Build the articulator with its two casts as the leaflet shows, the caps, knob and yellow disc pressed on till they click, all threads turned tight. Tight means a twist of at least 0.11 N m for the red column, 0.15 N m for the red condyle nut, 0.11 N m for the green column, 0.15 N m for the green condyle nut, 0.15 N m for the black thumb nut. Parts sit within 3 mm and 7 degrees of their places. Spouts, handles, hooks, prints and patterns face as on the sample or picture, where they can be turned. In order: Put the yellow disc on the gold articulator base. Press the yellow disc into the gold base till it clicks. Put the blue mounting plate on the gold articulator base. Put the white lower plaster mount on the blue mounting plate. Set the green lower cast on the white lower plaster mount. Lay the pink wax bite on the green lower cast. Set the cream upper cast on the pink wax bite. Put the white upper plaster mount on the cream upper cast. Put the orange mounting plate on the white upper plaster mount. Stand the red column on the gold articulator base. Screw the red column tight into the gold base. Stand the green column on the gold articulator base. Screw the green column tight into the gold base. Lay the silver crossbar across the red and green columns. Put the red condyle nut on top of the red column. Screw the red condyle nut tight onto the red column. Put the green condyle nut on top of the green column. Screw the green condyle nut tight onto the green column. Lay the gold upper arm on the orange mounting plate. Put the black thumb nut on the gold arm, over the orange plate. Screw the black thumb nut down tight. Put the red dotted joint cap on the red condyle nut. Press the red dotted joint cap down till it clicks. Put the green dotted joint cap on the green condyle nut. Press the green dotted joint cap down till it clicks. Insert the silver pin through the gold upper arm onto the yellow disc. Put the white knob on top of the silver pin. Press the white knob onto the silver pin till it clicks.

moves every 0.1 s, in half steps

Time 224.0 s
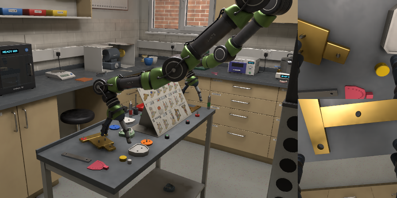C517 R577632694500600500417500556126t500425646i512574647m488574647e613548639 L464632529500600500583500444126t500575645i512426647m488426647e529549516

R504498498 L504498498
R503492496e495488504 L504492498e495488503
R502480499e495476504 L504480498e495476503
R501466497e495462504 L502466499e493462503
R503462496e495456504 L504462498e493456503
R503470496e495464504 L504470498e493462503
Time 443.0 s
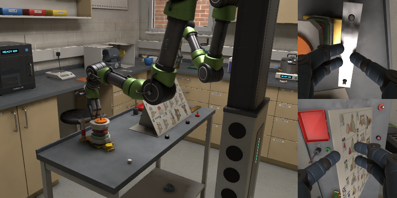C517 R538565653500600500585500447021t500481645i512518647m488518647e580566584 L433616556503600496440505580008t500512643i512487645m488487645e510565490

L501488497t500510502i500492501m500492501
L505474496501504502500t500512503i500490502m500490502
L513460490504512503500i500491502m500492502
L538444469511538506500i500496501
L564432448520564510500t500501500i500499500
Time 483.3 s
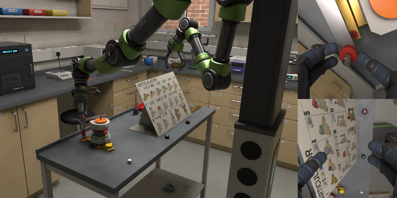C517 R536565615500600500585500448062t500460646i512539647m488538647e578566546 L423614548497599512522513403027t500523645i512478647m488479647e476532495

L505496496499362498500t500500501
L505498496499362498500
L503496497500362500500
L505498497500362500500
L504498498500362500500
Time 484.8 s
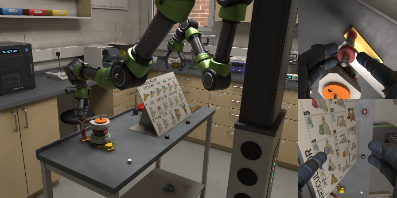C517 R536565614500600500585500448062t500460646i512539647m488538647e578566546 L422614549498599488519512597027t500522645i512478647m488479647e483548478

hold
L501498497501498502500
hold
hold
hold
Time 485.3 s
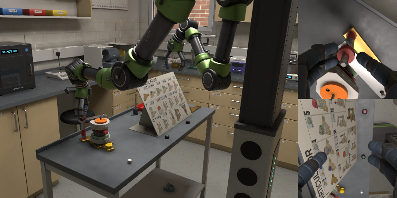C517 R536565614500600500585500448062t500460646i512539647m488538647e578566546 L422614549498599488515512598027t500522645i512478647m488479647e483549478

L503500497500514500500t500496500i500506499m500505500
L503500497500532500500
L503498497500568500500t500496500m500505500
L503498497500602500500t500499500i500501500m500501500
L505498496500624500500t500496499i500503499m500503499
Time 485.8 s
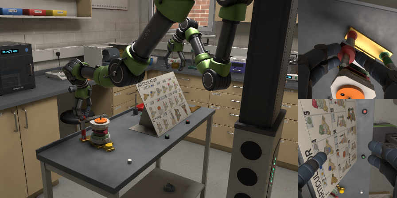C517 R536565614500600500585500448062t500460646i512539647m488538647e578566546 L423614548493599489555513583021t500520645i512482647m488482647e481546480

L505498496499634498500t500494498i500504499
L504498494501636497500t500493498i500505499m500505499
L502498495501638497500m500504499
L502498495501638497500
L501496493499638498500
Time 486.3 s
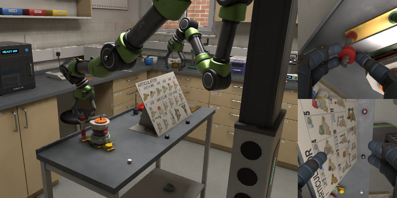C517 R536565614500600500585500448062t500460646i512539647m488538647e578566546 L423615548488599500599512498019t500519645i512484646m488483647e473535489

L501496493500638500500
L501496493500638500500
L499498494498638501500
L499496494498638501500
L497496495498638501500
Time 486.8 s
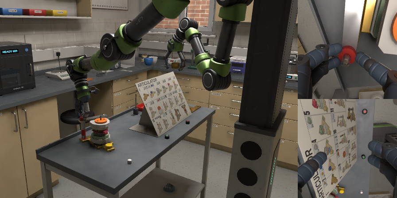C517 R536565614500600500585500448062t500460646i512539647m488538647e578566546 L423614548494599511551512415019t500519645i512484646m488483647e471527496

L497496495498638501500
L496498495499638503500
L497498497501638502500
L495498498501638502500
L496498500501638502500
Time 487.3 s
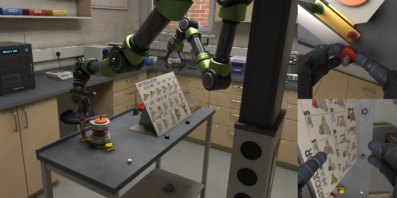C517 R536565614500600500585500448062t500460646i512539647m488538647e578566546 L422614547507599511456513411019t500519645i512484647m488483646e480537492

L496498500500638504500
L498498501502638504500
L500498500501638502500
L500498500501638502500
L500500500501638502500
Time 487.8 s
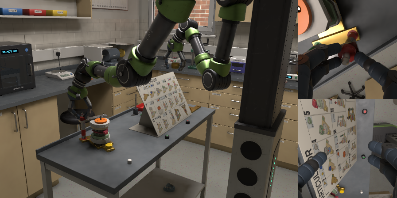C517 R536565614500600500585500448062t500460646i512539647m488538647e578566546 L422614548513599501401513491018t500519645i512483647m488484646e487548484

L502500499501634502500
L500498500502618504500
L500498500502594504500
L499498498503558501500
hold
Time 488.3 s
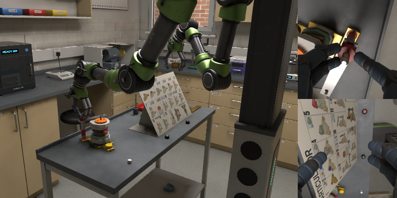C517 R536565614500600500585500448062t500460646i512539647m488538647e578566546 L422614549510599493418512556018t500518645i512482647m488484646e489552478

L498500496502510499500
hold
Li500506498
hold
L501498497500492500500t500497499i500503499m500502499
L500498496500480500500t500499500i500499500m500501500
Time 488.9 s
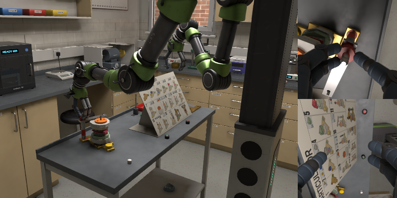C517 R536565615500600500585500448062t500460646i512539647m488538647e578566546 L422614548510599493420512559018t500518645i512482647m488483646e489552478

L500500496500452500500t500502500i500498500m500499500
L501500493500414500500t500503500i500497500m500497500
L501498493498384501500t500503500i500497500m500497500
L501498493499370503500m500497500
L500496496499364503500t500501500
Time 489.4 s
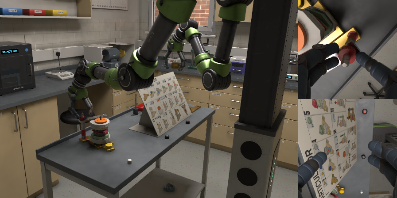C517 R536565614500600500585500448062t500460646i512539647m488538647e578566546 L422614548513599500401513502025t500522645i512479647m488480647e488550481

L500496496499362503500
L500496496499362503500i500499500
L502496495498362501500
L503496497500364500500
L502496495500364500500t500501500
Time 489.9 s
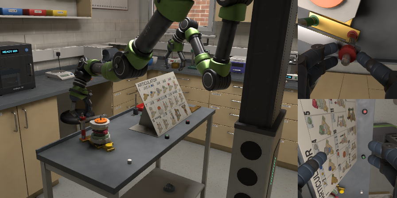C517 R536565615500600500585500448062t500460646i512539647m488538647e578566546 L422614548507599511446513417027t500522645i512478647m488479647e482541490

L504496494498364501500
L504494494498362501500i500501500
L505494496498362501500
L505496496499362498500
L505496497499362498500
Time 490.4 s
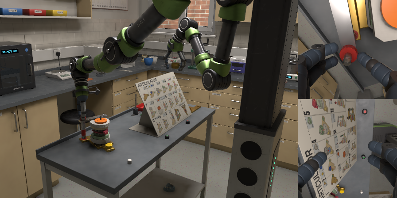C517 R536565615500600500585500448062t500460646i512539647m488538647e578566546 L423614548494599511541513410027t500523645i512478647m488479647e473529496

L505496496499362498500
L505498496500362500500
L505498496500364500500
L504498498502364499500
L504498500502362499500
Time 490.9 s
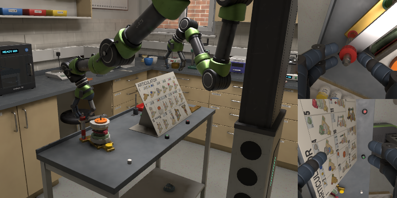C517 R536565614500600500585500448062t500460646i512539647m488538647e578566546 L423614548487599501598513487028t500523645i512479647m488479647e472532491

L502500499502362499500
L502500499502362499500
L500500500502362499500
L502500499502362499500
L502498499502374499500
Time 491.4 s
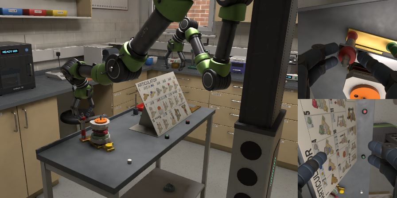C517 R536565614500600500585500448062t500460646i512539647m488538647e578566546 L422614549492599490563513577028t500523645i512479647m488479647e479544482

L502498499502394499500
L500498500502424499500
hold
L501500497501482502500
hold
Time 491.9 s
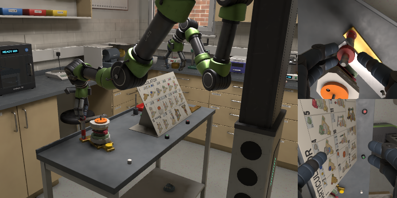C517 R536565614500600500585500448062t500460646i512539647m488538647e578566546 L422614549499599488516512598028t500523645i512479647m488479647e483549478

hold
hold
hold
hold
L501498497500514500500t500495500i500505500m500505500
L503498497500532500500
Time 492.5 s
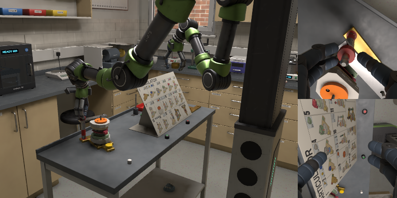C517 R536565614500600500585500448062t500460646i512539647m488538647e578566546 L423614549498599488517512598026t500522645i512479647m488479647e483549478

L503498497499568498500t500495500
L503498497500602500500t500498499i500503499m500502499
L503498497500626500500t500495498i500505498m500503499
L505498496502634499500t500494498i500505498m500504499
L505498496501636497500t500493498m500504499
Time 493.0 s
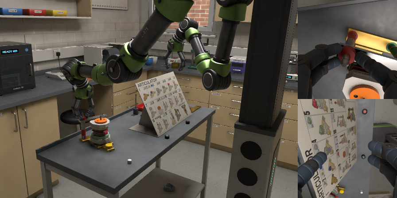C517 R536565615500600500585500448062t500460646i512539647m488538647e578566546 L423614548490599492576513563019t500519645i512484646m488483646e477543483

L504498494499638498500
L503496492499638498500
L501496493499638498500
L501496493499638498500
L499496494499638498500
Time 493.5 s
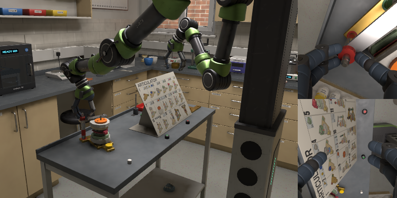C517 R536565614500600500585500448062t500460646i512539647m488538647e578566546 L423615548488599503597512479019t500519645i512484646m488483646e471530492

L498496492500638500500
L499496494498638501500
L497498495499638503500
L496498495499638503500
L496498495499638503500
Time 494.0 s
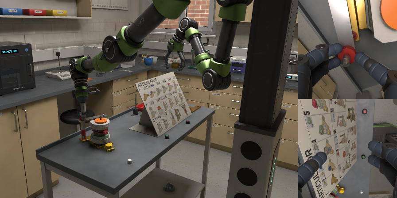C517 R536565614500600500585500448062t500460646i512539647m488538647e578566546 L423615548498599512524513404019t500519645i512484646m488483646e474530496

L497496497499638503500
L497498497499638503500
L496498500499638503500
L496498500501638502500
L498498501501638502500
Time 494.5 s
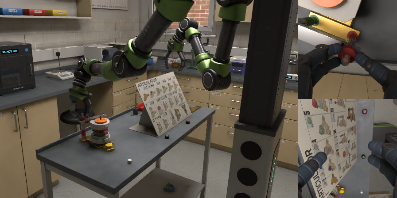C517 R536565614500600500585500448062t500460646i512539647m488538647e578566546 L422614548509599509431513429018t500519645i512484646m488484646e483542489

L498498501501638502500
L500500500501638502500
L500500500501638502500
L502500499501634502500
L500498500503618503500
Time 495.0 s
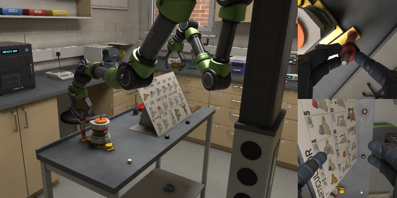C517 R536565614500600500585500448062t500460646i512539647m488538647e578566546 L422614548513599498402513511018t500519645i512484646m488484646e488550481

L500500500503594503500
L499500498503560501500
hold
hold
hold
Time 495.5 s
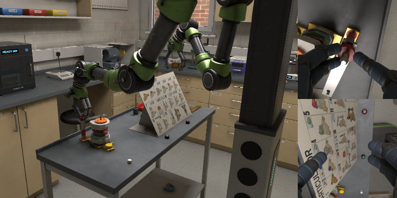C517 R536565614500600500585500448062t500460646i512539647m488538647e578566546 L422614549510599493421512560017t500517645i512483646m488484646e489552478

hold
L502502495502486504500t500498499i500503499m500502499
L502502495503466505500t500499500i500501500m500501500
L501502493504430509500t500501500i500499500m500499500
L503502492503396512500t500502500i500498500m500498500
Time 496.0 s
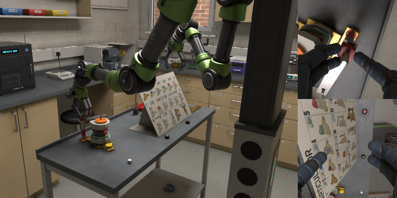C517 R536565614500600500585500448062t500460646i512539647m488538647e578566546 L422614549509600495415510551018t500518645i512483646m488483646e490552478

L503502492501372513500t500503500i500496500m500497500
L502500495501362511500i500497500
L500496496500360509500
L498494496498360505500
L500496496497360503500
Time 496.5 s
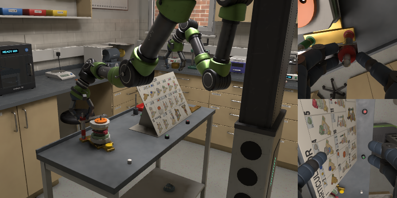C517 R536565615500600500585500448062t500460646i512539647m488538647e578566546 L422615548504600502408504462025t500521645i512479646m488480646e488547486

L500498496496364502500m500499500
L502500495498380501500
L501498493498404501500m500499500
L501498493498440501500
L502496495
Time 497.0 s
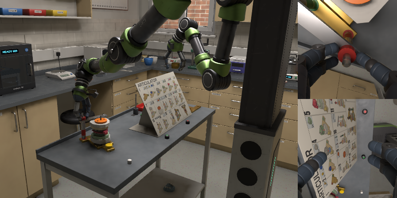C517 R536565615500600500585500448062t500460646i512539647m488538647e578566546 L422615548500600502473502404025t500521645i512479646m488479646e477529499

hold
Lt500501500m500499500
hold
hold
hold
hold
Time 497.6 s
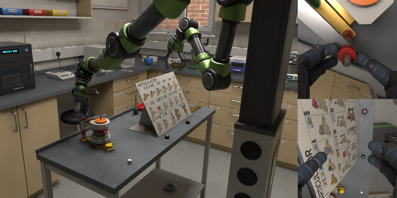C517 R536565615500600500585500448062t500460646i512539647m488538647e578566546 L422615548500600502477502403026t500522645i512479646m488479646e476526500

L503496492
hold
hold
hold
hold
L503498497500506500500t500496500i500504500m500504500
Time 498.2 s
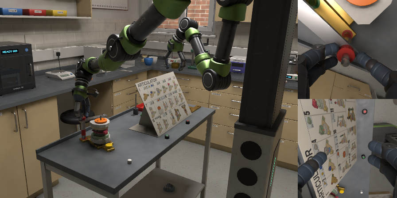C517 R536565614500600500585500448062t500460646i512539647m488538647e578566546 L422615547500600502477502403027t500522645i512479646m488478646e476528500

L503498497500512500500m500505500
L503498497500524500500t500496500i500505500
L502498495502534499500t500501500i500499500m500505500
L500498496502552499500t500496499i500504499m500503499
L500498496500566500500t500484494i500512496m500511496
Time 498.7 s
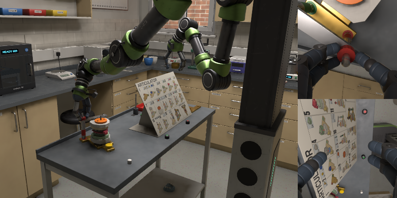C517 R536565615500600500585500448062t500460646i512539647m488538647e578566546 L422615548501600502459503409021t500520645i512481647m488483647e480534496

L500498496500578500500t500474488i500521492m500518492
L503498497501580502500t500473486i500523490m500521491
L503496497501572502500i500524489m500521490
L505496496501560502500m500521491
L505496496500552500500
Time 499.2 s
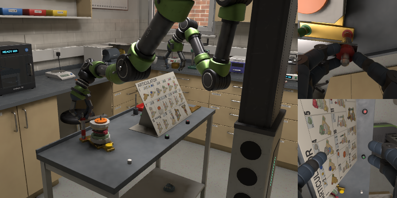C517 R536565615500600500585500448062t500460646i512539647m488538647e578566546 L422615548502600502419503442015t500516644i512482646m488485646e487545488

L505496496500550500500
L505496496500548500500
L504498494500548500500
L504498494500548500500
L502498495500546500500
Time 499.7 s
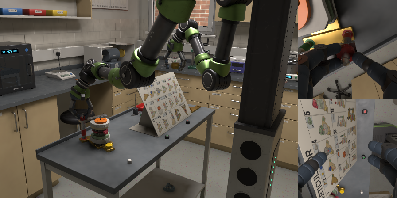C517 R536565615500600500585500448062t500460646i512539647m488538647e578566546 L422615548502600501405502470015t500516644i512482646m488485646e490549483

L504498494500538500500
L504498494500528500500
L504498494500522500500
L504500494500518500500
L501506493500516500500t500480490i500520491m500517492
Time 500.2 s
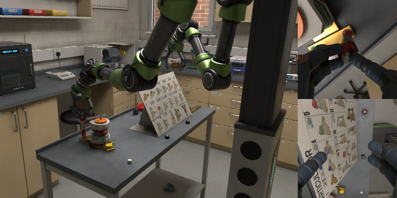C517 R536565615500600500585500448062t500460646i512539647m488538647e578566546 L422614548501600500400502495008t500511642i512485645m488488645e492552481

L500506491499516498500i500521491
L500506491499516498500
L500500496500498500500
hold
hold
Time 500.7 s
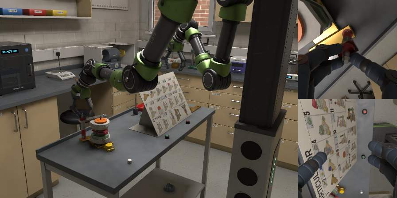C517 R536566615500600500585500448062t500460646i512539647m488538647e578566546 L422614548501600500400501499008t500511642i512484645m488488645e492552480

hold
L498500496
L498500496500502500500
L498500496500512500500
L499500498500522500500
L499500498502522499500
